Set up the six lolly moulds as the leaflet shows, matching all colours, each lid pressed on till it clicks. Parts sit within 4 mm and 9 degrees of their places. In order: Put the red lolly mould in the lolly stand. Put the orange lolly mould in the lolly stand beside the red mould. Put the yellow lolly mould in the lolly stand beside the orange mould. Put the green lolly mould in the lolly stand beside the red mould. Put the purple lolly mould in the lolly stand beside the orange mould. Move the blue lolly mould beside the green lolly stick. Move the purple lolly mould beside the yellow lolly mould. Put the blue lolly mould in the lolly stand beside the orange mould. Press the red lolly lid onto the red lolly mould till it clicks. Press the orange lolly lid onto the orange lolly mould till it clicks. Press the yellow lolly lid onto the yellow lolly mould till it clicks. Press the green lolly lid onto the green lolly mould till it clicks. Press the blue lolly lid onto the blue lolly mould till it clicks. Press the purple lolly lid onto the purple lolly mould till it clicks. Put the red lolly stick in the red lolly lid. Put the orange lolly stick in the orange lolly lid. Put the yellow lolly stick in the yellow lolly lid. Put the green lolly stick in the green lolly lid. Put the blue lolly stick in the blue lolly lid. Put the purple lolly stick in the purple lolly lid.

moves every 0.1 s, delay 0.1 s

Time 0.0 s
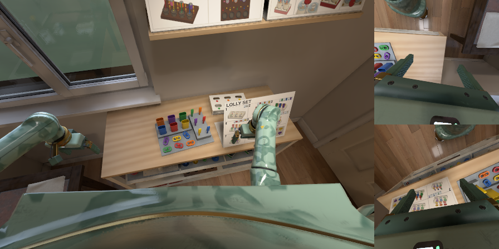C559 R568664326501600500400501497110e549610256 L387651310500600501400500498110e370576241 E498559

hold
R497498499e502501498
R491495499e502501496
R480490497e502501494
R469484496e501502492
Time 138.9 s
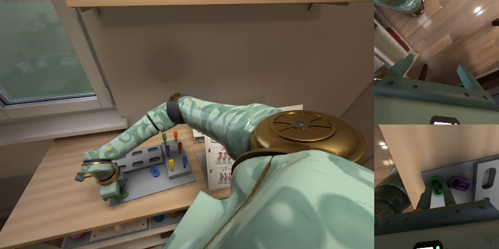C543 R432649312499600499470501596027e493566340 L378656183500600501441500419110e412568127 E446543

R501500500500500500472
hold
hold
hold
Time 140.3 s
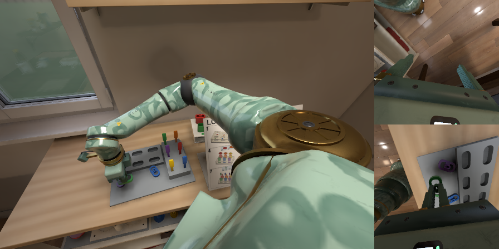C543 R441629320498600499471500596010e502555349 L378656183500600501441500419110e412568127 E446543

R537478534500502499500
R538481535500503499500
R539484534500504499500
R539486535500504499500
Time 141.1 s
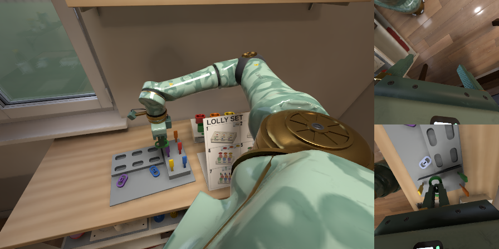C543 R474615350499600499480500598010e542543356 L378656183500600501441500419110e412568127 E446543

R540493537500503499500
R539495536500503500500
R539497536501503500500
R540499537501503499500
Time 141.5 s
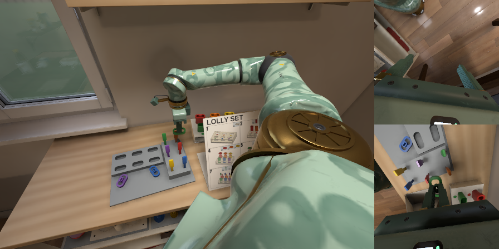C543 R491612366499600500485500599010e559542352 L378656183500600501441500419110e412568127 E446543

R540501537500503499500
R538504535
R537509534501501500500
R533514530501501500500
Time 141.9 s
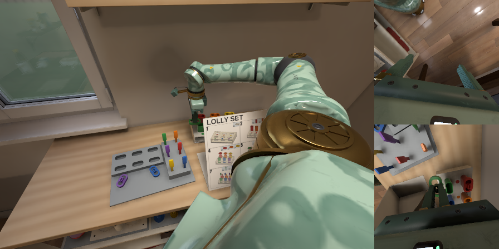C543 R508613381499600500488500599010e569541347 L378656183500600501441500419110e412568127 E446543

R524516522
R514516513
R506513506
R502508502
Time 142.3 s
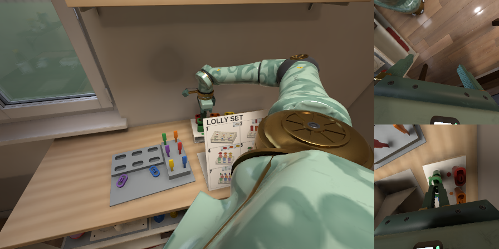C543 R517620390500600501489499599010e570542346 L378656183500600501441500419110e412568127 E446543

hold
R500501499
hold
hold
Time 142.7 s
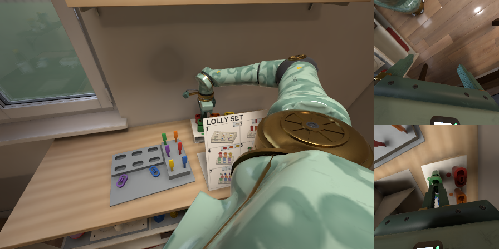C543 R517622390500600501489499599010e570542347 L378656183500600501441500419110e412568127 E446543

hold
R499504500
R498508500499501500500
R499510500
R500510500
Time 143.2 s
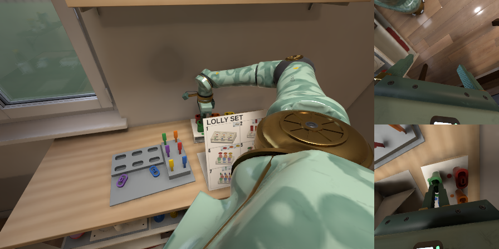C543 R517624390500600500490500599010e569543347 L378656183500600501441500419110e412568127 E446543

R500510500
R500510500
R500509500
R500510500
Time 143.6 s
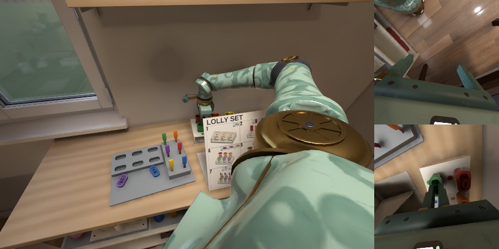C543 R517628391499600500490500599010e567543348 L378656183500600501441500419110e412568127 E446543

R500511500
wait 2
R501507500
R501503500
R501497500
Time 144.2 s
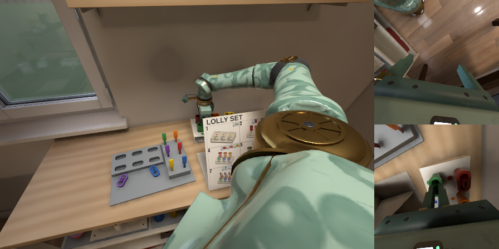C543 R517628391499600501490499599010e567544349 L378656183500600501441500419110e412568127 E446543

R500492499
R500490499
R500493500
R500497500
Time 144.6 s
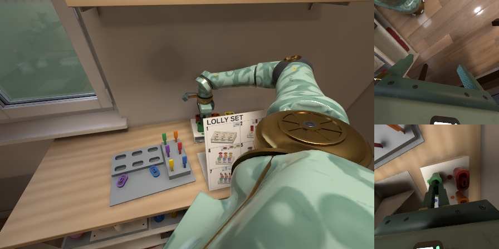C543 R517625390500600500490500599010e569543347 L378655183500600501441500419110e412568127 E446543

hold
hold
hold
R500503500
R500506500
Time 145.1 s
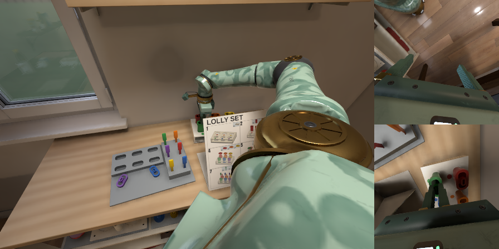C543 R517625390500600500490500599010e569543347 L378656183500600501441500419110e412568127 E446543

R501507499
R500505499
R500503500
hold
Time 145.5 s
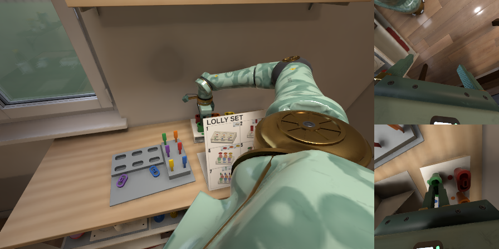C543 R517627390500600500490500599010e568543348 L378656183500600501441500419110e412568127 E446543

hold
R500500500500500500517
hold
hold
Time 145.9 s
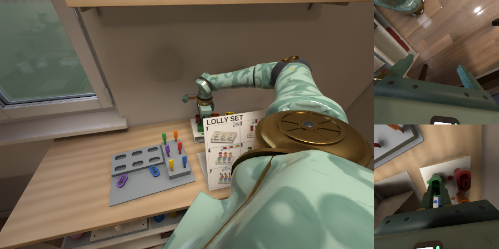C543 R517628390500600500490500599027e568543348 L378656183500600501441500419110e412568127 E446543

hold
R501499499
R501497499
R500494500
R500489500
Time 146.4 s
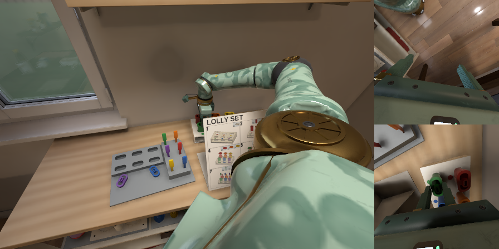C543 R517627390500600500490500599027e568543348 L378656183500600501441500419110e412568127 E446543

R498484498
R489479489
R478477478500501500500
R469481469500507500500
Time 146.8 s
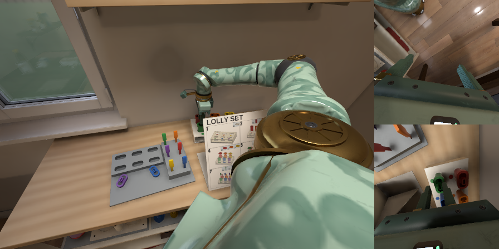C543 R514620387499600500490500599027e569542347 L378656183500600501441500419110e411568127 E446543

R464487465500513500500
R464492466500516500500
R466495467499517500500
R469497469499517500500
